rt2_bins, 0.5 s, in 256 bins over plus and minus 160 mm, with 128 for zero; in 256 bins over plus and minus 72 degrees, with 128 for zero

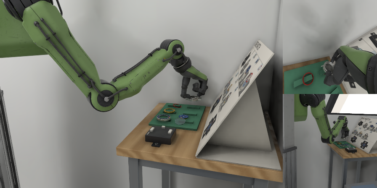R 606 -168 48, 0 0 -100, 100 -4 0, 19, tips 17 23 107, 17 70 108, 6 44 64, -10 42 57. Base. Camera 58 -939 331, 38 89 -27, 92 -40 -3

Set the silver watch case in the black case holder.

0 128 128 131 128 128 128 244 128 128 128 128 128 128 128 128 128 128 128 128 128 128 128
